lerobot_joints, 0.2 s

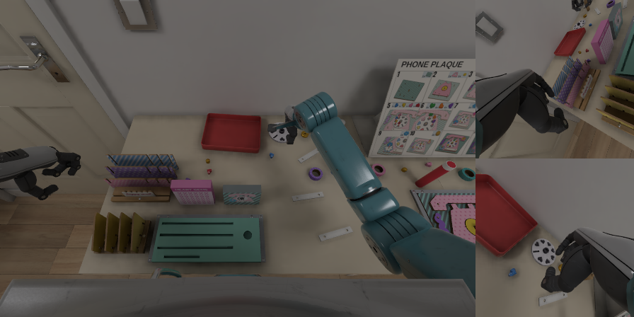R joints 32 11 -28 92 3 -79 31, 555 -158 865, -1 -2 -100, 100 -6 0, 18, tips 17 24 106, 17 71 107, 6 44 74. L joints 50 104 -73 127 85 -25 -6, 342 389 953, 0 0 -100, -87 50 0, 17, tips 17 -24 106, 17 -70 108, 6 -44 74. Torso joints 346. Base. Head 0 57. Camera 125 0 1388, 54 0 -84, 0 -100 0
{"right_j1.pos": 32.0, "right_j2.pos": 11.5, "right_j3.pos": -27.8, "right_j4.pos": 92.4, "right_j5.pos": 2.7, "right_j6.pos": -79.3, "right_j7.pos": 30.7, "right_grip.pos": 19, "right_thumb_x.pos": 17.0, "right_thumb_y.pos": 23.8, "right_thumb_z.pos": 106.3, "right_index_x.pos": 16.9, "right_index_y.pos": 70.7, "right_index_z.pos": 107.4, "right_middle_x.pos": 6.3, "right_middle_y.pos": 43.6, "right_middle_z.pos": 74.1, "left_j1.pos": 50.0, "left_j2.pos": 103.7, "left_j3.pos": -73.2, "left_j4.pos": 126.8, "left_j5.pos": 85.1, "left_j6.pos": -25.1, "left_j7.pos": -6.3, "left_grip.pos": 18, "left_thumb_x.pos": 17.0, "left_thumb_y.pos": -24.4, "left_thumb_z.pos": 106.2, "left_index_x.pos": 16.9, "left_index_y.pos": -69.5, "left_index_z.pos": 108.0, "left_middle_x.pos": 6.2, "left_middle_y.pos": -43.7, "left_middle_z.pos": 74.0, "t1.pos": 346.0, "forward.pos": 0.0, "left.pos": 0.0, "turn_left.pos": 0.0, "pan.pos": 0.0, "tilt.pos": 57.2}

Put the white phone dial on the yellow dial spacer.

{"right_j1.pos": 39.8, "right_j2.pos": 12.2, "right_j3.pos": -30.9, "right_j4.pos": 77.6, "right_j5.pos": 7.5, "right_j6.pos": -69.8, "right_j7.pos": 30.7, "right_grip.pos": 19, "right_thumb_x.pos": 16.9, "right_thumb_y.pos": 23.6, "right_thumb_z.pos": 106.3, "right_index_x.pos": 16.5, "right_index_y.pos": 70.9, "right_index_z.pos": 107.1, "right_middle_x.pos": 6.3, "right_middle_y.pos": 43.7, "right_middle_z.pos": 73.8, "left_j1.pos": 49.9, "left_j2.pos": 103.7, "left_j3.pos": -73.3, "left_j4.pos": 126.8, "left_j5.pos": 85.0, "left_j6.pos": -24.9, "left_j7.pos": -6.3, "left_grip.pos": 18, "left_thumb_x.pos": 17.1, "left_thumb_y.pos": -24.6, "left_thumb_z.pos": 106.2, "left_index_x.pos": 16.5, "left_index_y.pos": -70.1, "left_index_z.pos": 108.1, "left_middle_x.pos": 6.2, "left_middle_y.pos": -43.7, "left_middle_z.pos": 74.1, "t1.pos": 346.6, "forward.pos": -0.1, "left.pos": -0.2, "turn_left.pos": 0.0, "pan.pos": 0.0, "tilt.pos": 57.2}
